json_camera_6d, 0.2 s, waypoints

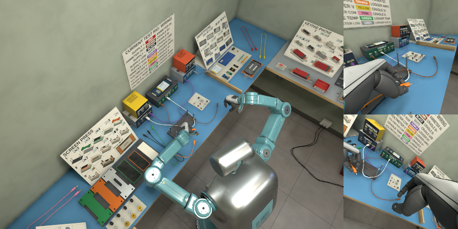R 362 -42 1500, -2 55 83, -60 -67 43, 11, tips 15 29 124, 16 65 126, 7 44 75. L 140 103 1592, 56 23 80, 38 78 -49, 0, tips 15 -36 124, 16 -57 125, 7 -44 64. Base. Camera 1474, -1 -53 -85
{"right": {"position": [0.362, -0.042, 1.500], "rotation": [-0.800, 0.490, -0.345, -0.599, -0.673, 0.433], "gripper": 0.011, "thumb": [0.015, 0.029, 0.124], "index": [0.016, 0.065, 0.126], "middle": [0.007, 0.044, 0.075]}, "left": {"position": [0.140, 0.103, 1.592], "rotation": [0.736, -0.579, -0.351, 0.381, 0.783, -0.492], "gripper": 0.000, "thumb": [0.015, -0.036, 0.124], "index": [0.016, -0.057, 0.125], "middle": [0.007, -0.044, 0.064]}, "base": [0.000, 0.000, 0.000]}

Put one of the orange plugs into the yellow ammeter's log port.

{"right": {"position": [0.362, -0.042, 1.500], "rotation": [-0.800, 0.490, -0.345, -0.599, -0.673, 0.433], "gripper": 0.011, "thumb": [0.015, 0.029, 0.124], "index": [0.015, 0.065, 0.126], "middle": [0.007, 0.044, 0.075]}, "left": {"position": [0.137, 0.083, 1.553], "rotation": [0.658, -0.621, -0.426, 0.413, 0.770, -0.486], "gripper": 0.000, "thumb": [0.016, -0.044, 0.122], "index": [0.017, -0.050, 0.122], "middle": [0.007, -0.045, 0.062]}, "base": [0.000, 0.000, 0.000]}
